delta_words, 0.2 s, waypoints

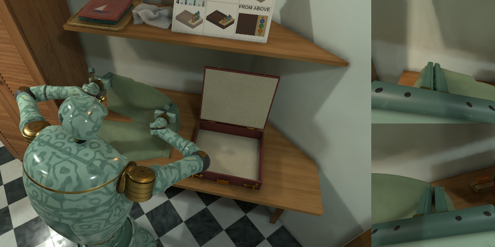R -65 1018 1038, 28 17 94, 96 1 -29, 9. L -414 915 1178, 28 19 94, 96 1 -28, 3. Base. Camera 1184, 1 75 66, 100 -1 0

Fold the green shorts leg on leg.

R right 18 up 1 away 7 cw 1 close 4 L right 19 up 1 away 14 cw 2 close 3 B487497512
